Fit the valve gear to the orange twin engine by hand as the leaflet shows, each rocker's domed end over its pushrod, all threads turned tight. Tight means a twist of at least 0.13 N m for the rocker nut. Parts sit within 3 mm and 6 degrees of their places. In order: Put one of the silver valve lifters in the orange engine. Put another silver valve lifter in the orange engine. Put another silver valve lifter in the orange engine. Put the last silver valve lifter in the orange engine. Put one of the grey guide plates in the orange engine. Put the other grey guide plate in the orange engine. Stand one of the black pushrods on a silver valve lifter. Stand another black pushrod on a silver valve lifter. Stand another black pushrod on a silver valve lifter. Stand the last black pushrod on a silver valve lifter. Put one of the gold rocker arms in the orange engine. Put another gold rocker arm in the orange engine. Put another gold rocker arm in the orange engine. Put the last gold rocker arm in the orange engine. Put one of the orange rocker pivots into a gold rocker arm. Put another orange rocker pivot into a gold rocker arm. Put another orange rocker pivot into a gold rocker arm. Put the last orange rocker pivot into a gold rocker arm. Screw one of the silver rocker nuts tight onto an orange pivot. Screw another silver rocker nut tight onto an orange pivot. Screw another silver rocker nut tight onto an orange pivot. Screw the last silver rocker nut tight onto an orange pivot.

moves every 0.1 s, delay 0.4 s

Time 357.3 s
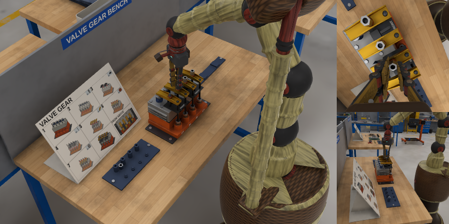C547 R501806580500600500537500407016e563678519

hold
hold
hold
R502499500500500500510
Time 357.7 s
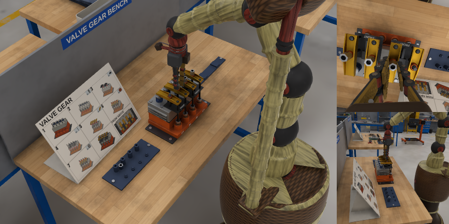C547 R501806580500600500463500407016e563678519

R502499500500500500508
hold
hold
hold
hold
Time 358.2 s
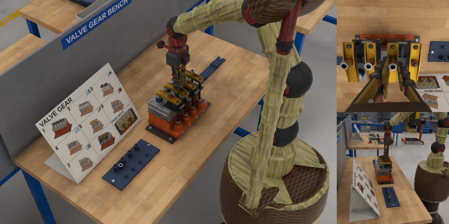C547 R501806580500600500447500415016e563678519

hold
hold
R501498500500490500500
R501498500500468500500
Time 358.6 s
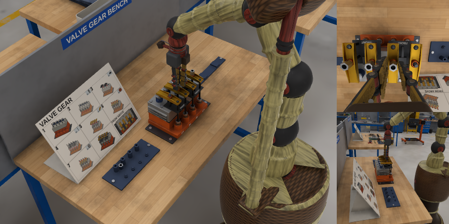C547 R501807580500600500447500415025e563678519

R501498500500448500500
R501498500500439500500
R501499500500437500500
R502499500500437500500
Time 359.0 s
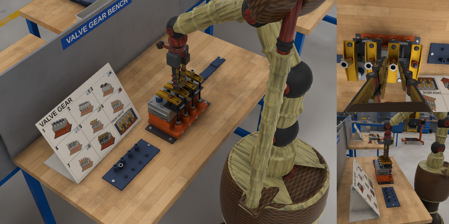C547 R501807580500600500451500413025e563678519

R502499500500437500500
R502498500501437500500
R501498499501437500500
R501498499500437499500
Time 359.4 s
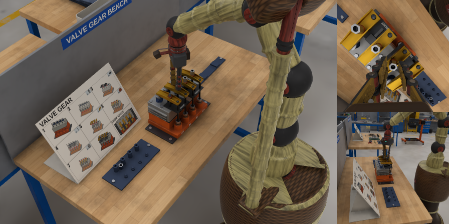C547 R501806580500600500526500403025e563678519

R501498500500437499500
R501499501500437500500
R502499500500437500500
R502499500500437500500
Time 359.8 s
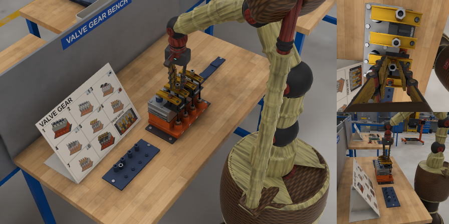C547 R501806580500600500595500468025e563678519

R501498500501437500500
R501498500501437500500
R501498500501437499500
R501499500500437499500
